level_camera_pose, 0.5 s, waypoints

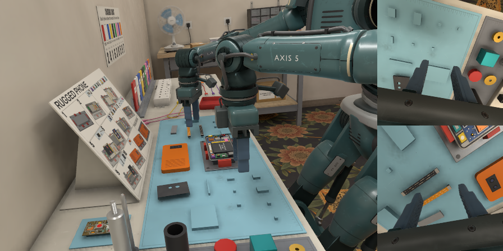R -18 343 967, 0 100 -1, -34 -1 -94, 62. L 78 284 535, 0 100 0, 3 0 -100, 40. Base. Camera 408, -3 35 94, 100 9 0
R496586492500600499466499406062 L520571384500600500503500400040 B500500500

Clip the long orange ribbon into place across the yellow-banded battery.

R489592500500600499503499400110 L519571384500600500504500400040 B499500500
